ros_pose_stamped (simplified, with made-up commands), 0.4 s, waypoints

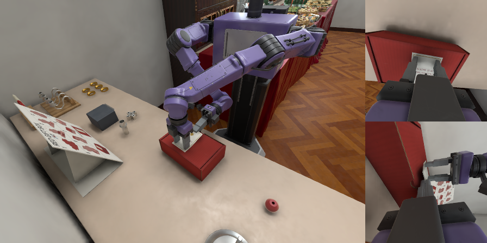R 531 0 871, 98 -8 -17, 17 -2 98, 0. L 622 -7 870, 0 0 -100, -9 -100 0, 44. Base. Camera 945 313 1393, -55 -51 -67, -62 78 -9
right_pose: {position: {x: 0.5313, y: -0.0004, z: 0.8710}, orientation: {x: 0.565, y: 0.518, z: 0.435, w: 0.473}}
right_gripper: {position: 0.0003}
left_pose: {position: {x: 0.6215, y: -0.0071, z: 0.8698}, orientation: {x: -0.999, y: 0.044, z: -0.002, w: 0.002}}
left_gripper: {position: 0.0441}
base: {forward: 0.0000, left: 0.0000, turn_left: 0.000}

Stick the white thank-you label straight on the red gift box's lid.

right_pose: {position: {x: 0.5309, y: -0.0003, z: 0.8705}, orientation: {x: 0.565, y: 0.518, z: 0.435, w: 0.472}}
right_gripper: {position: 0.0000}
left_pose: {position: {x: 0.6217, y: -0.0071, z: 0.8659}, orientation: {x: -0.999, y: 0.044, z: -0.002, w: 0.001}}
left_gripper: {position: 0.0442}
